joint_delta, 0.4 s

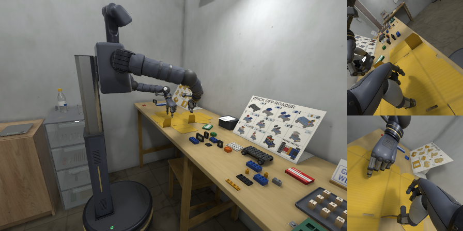R joints 77 24 -104 68 121 -32 -51, 607 -22 93, 3 12 -99, 30 95 12, 22, tips 17 21 106, 17 72 108, 6 44 74, -10 40 66, -21 39 60. L joints 38 35 -55 89 79 -64 -54, 486 107 41, 1 0 -100, -5 100 0, 49, tips 15 -3 125, 15 -91 126, 6 -43 74, -10 -41 65, -21 -40 59. Torso joints 850. Base. Camera -94 -1082 477, 44 84 -32, 89 -45 3

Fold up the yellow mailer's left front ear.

R498500501498501499497499t500501501i500500500m500501500r500500499l501500500 L498500500500499501499501t500500500i500500500m500500500r500501501l500501501 B500500500
